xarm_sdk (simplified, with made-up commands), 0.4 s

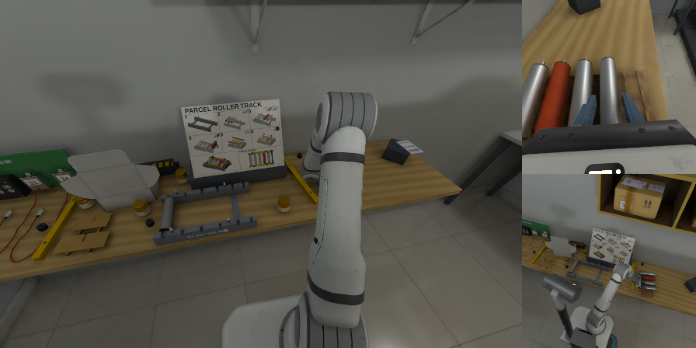R 571 -299 54, 18 -73 -66, -97 -24 0, 43. Base. Head -9 43. Camera 6 137 692, 73 -12 -68, -16 -99 0
arm.set_servo_cartesian([570.7, -299.1, 54.0, -179.9, -49.0, -76.2])
arm.set_gripper_position(336)
base.move(0.0, 0.0, 0.0)
head.move(-9.0, 42.5)

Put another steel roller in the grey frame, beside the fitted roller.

arm.set_servo_cartesian([575.8, -322.3, 33.1, -179.8, -49.1, -76.3])
